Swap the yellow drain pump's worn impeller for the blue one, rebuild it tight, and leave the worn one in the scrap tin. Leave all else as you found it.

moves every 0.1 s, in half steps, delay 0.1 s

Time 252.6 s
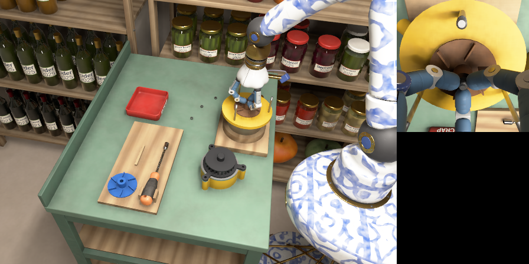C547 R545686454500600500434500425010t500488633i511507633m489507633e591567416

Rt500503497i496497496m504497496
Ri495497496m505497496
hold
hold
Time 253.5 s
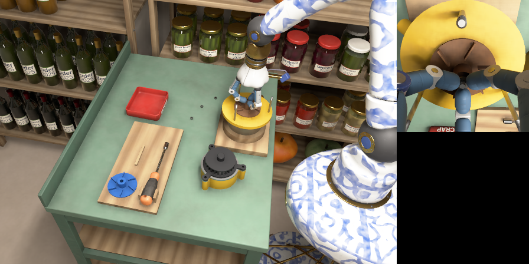C547 R545685453500600500433500425010t500487632i511507633m489507633e591567415

R500488500
R500486500
R502476501
R501464508
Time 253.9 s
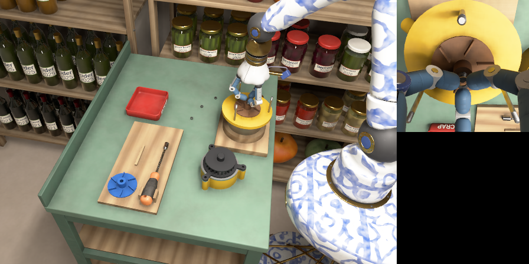C547 R545681454500600500434500425010t500487632i511507633m489507633e592565413

R500448528
R500442554
R502458584500502500500
R501482604
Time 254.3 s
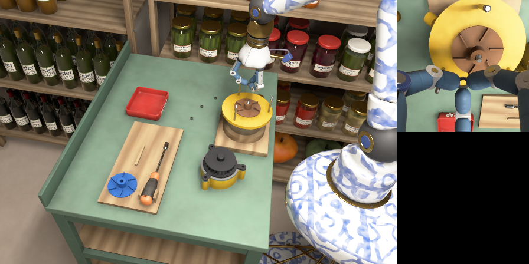C547 R545671464500600500433500426010t500487632i511507633m489507633e593566414

R502500612500502500500
R501510609500502500500
R503536595
R503566579503502500500
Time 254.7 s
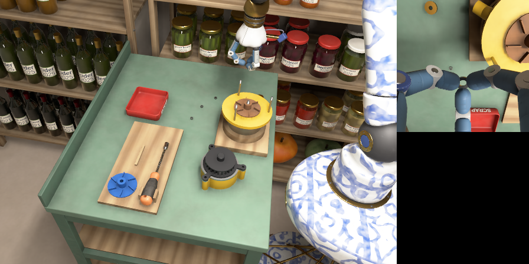C547 R546674486500600499432499426010t500487632i511507633m489507633e591575430

R500592554
R499606533502502501500
R500610523
R501610521
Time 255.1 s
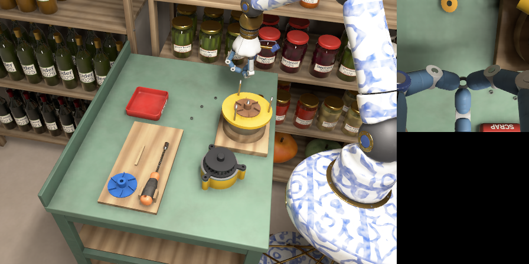C547 R546694495500600499432499427010t500487632i511507633m489507633e587587442

R499602517
R499590514
R500574510
R501558506
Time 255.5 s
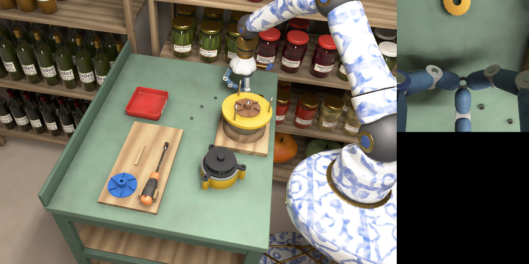C547 R546713499500600499432499427010t500487632i511507633m489507633e584599449

R499540502
R500522500
R500510500
hold
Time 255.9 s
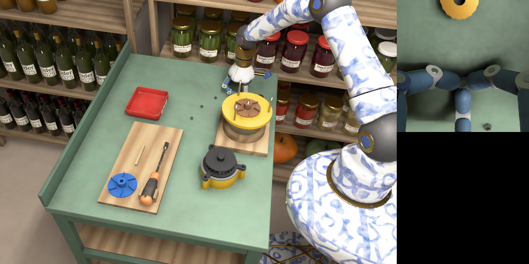C547 R546719499500600500432500427010t500487632i511507633m489507633e583602451

hold
Rt500501499i498498498m503499498
Rt500500501i499500500m501500500
Rt500499500i501501500m499501500
Rt500498500i502501500m498501500
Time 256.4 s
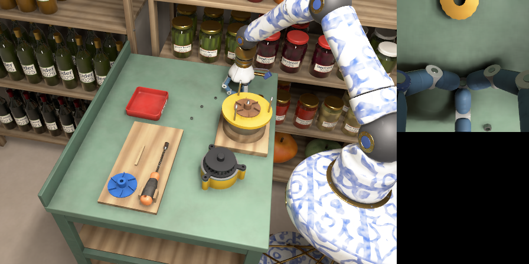C547 R546719499500600500432500427010t500487633i512507632m489507633e583602451

Rt500497500i503502500m497502500
Rt500496500i504502500m496502500
Rt500489501i509505501m491505501
Rt500486502i511507501m488506501
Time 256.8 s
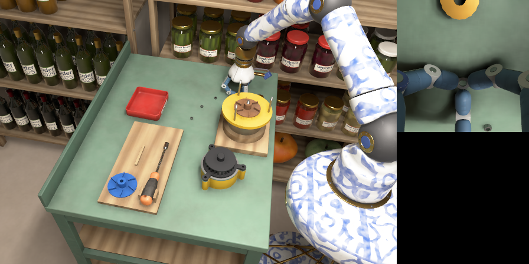C547 R545719499500600500432500427016t500484632i514508632m486508632e582602451

Rt500486501i511506500m489506500
Rt500490500i509505500m491505500
Rt500494500m496502500
Rt500498501i499499501m502499501
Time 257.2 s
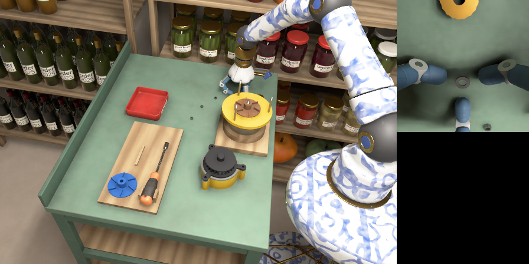C547 R545719499500600500432500427042t500470632i525515632m475514632e582602451

Rt500502501i497498501
hold
Rt500503500i497498500m502499500
Rt500501500i499500500
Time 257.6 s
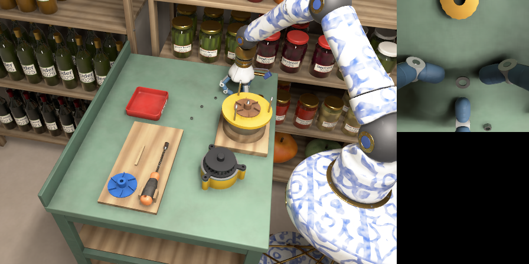C547 R545719499500600500432500427038t500471633i523513632m477513633e583602451

Rt500503499i497498499m504498498
Rt500504499i496498498m505497498
R500494500t500504499
R500482500t500503499i497498499m503498499
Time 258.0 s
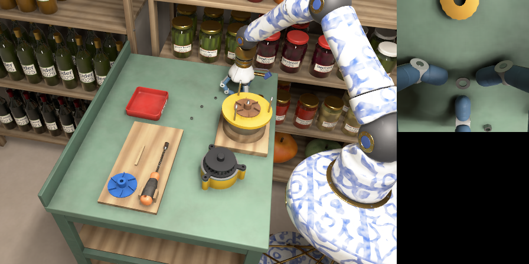C547 R546719499500600500432500427030t500475632i519511631m481511631e583602451

R500458497t500500501i502501502m497502502
R501432496
R502408491
R500392484
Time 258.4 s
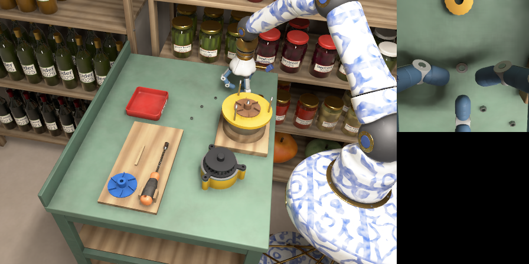C547 R546706498500600500432500427033t500475632i521512633m479512633e585594446

R499384479
R500382477
R499388466
R499398450
